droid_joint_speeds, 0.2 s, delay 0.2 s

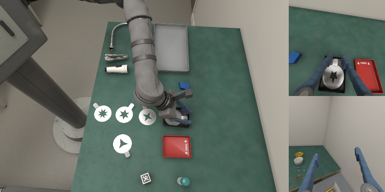R joints -15 57 74 139 -141 86 -26, 396 -538 440, 98 -17 -7, -13 -90 41, 124. L joints 94 21 -115 76 -146 75 73, 757 177 39, 61 25 -75, 37 -93 0, 29. Camera 714 -104 716, -21 37 -91, 87 49 0

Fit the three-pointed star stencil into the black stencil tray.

[0.00, 0.00, 0.00, 0.00, 0.00, 0.00, 0.00, 0.00, 0.11, -0.02, 0.08, 0.44, 0.03, -0.09, -0.21, 0.74]
